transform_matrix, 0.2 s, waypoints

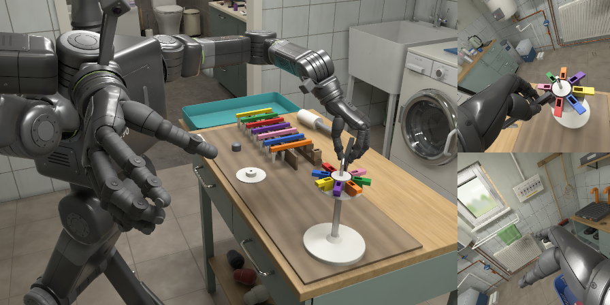R 421 -377 507, 91 4 -42, 8 -99 8, 96, tips 15 -12 123, 21 106 124, 4 106 125, -13 107 122, -28 104 102. L 486 246 223, 1 -17 -99, -100 8 -3, 7, tips 15 -34 125, 21 -57 126, 4 -55 125, -12 -53 122, -27 -52 110. Base. Camera 617 -690 724, -38 80 -47, 91 41 -3
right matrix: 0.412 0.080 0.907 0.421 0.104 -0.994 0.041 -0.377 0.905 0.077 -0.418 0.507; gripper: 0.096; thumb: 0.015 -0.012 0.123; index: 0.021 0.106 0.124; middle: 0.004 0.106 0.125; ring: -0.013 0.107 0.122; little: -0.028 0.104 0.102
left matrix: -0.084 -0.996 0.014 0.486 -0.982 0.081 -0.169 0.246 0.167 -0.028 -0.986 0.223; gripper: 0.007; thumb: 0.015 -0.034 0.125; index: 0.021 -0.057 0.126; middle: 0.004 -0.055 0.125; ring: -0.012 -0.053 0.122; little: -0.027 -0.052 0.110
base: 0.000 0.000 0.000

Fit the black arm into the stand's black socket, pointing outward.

right matrix: 0.414 0.081 0.907 0.421 0.103 -0.994 0.041 -0.377 0.904 0.077 -0.420 0.507
left matrix: -0.084 -0.996 0.014 0.486 -0.983 0.080 -0.168 0.246 0.166 -0.028 -0.986 0.224; gripper: 0.000; thumb: 0.015 -0.041 0.123; index: 0.021 -0.053 0.124; middle: 0.004 -0.054 0.124; ring: -0.013 -0.051 0.121
